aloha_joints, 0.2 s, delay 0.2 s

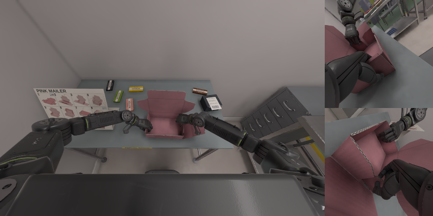R joints 27 41 -62 91 57 -31 -52, 470 -128 47, 38 -6 -92, 15 99 0, 0, tips 14 29 91, 16 41 91, 5 38 53, -9 36 47, -18 35 43. L joints 49 40 -95 80 110 -34 -73, 411 109 28, -6 -6 -100, -4 100 -6, 7, tips 12 -35 103, 18 -53 104, 4 -56 104, -11 -55 102, -22 -60 91. Torso joints 927. Base. Head 0 56. Camera 123 0 736, 56 0 -83, 0 -100 0
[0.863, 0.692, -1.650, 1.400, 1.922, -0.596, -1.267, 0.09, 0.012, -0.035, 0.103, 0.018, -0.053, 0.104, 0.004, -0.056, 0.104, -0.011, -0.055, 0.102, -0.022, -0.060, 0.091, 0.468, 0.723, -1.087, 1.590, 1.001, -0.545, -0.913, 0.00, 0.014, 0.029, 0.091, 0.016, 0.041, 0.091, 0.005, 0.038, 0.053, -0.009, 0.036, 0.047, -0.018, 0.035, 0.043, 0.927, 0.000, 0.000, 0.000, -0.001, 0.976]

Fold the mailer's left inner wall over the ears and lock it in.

[0.898, 0.616, -1.711, 1.296, 1.930, -0.650, -1.201, 0.00, 0.013, -0.039, 0.102, 0.018, -0.054, 0.105, 0.004, -0.058, 0.105, -0.011, -0.054, 0.102, -0.023, -0.060, 0.091, 0.473, 0.719, -1.089, 1.583, 1.009, -0.547, -0.918, 0.00, 0.016, 0.045, 0.083, 0.020, 0.026, 0.076, 0.005, 0.038, 0.053, -0.009, 0.035, 0.047, -0.018, 0.035, 0.043, 0.926, 0.000, 0.000, 0.000, 0.000, 0.976]
